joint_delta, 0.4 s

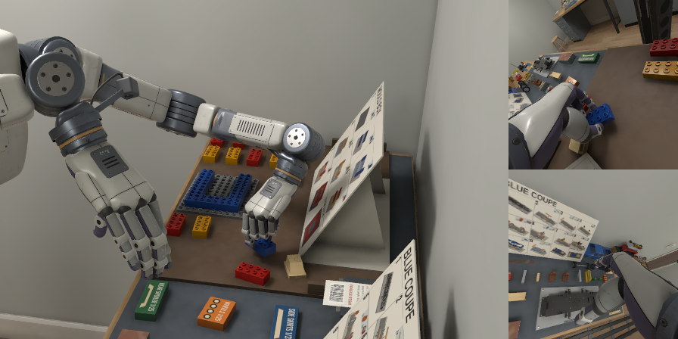R joints 106 26 -86 90 -109 85 -116, 622 -65 1223, 0 0 -100, 100 0 0, 96, tips 15 -12 123, 21 106 124, 4 106 125, -13 107 122, -28 104 102. L joints 18 58 -10 81 95 -99 -95, 439 441 914, 0 0 -100, 11 99 1, 14, tips 15 -26 124, 17 -67 125, 7 -44 68, -10 -40 61, -21 -40 55. Torso joints 764. Base. Camera 1239 -588 1742, -56 70 -45, 77 63 2

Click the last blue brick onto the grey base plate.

R500501500501500500500500 L296587664569584544521486t502487497i500513497m500500495r500499496l500499497 B500500500
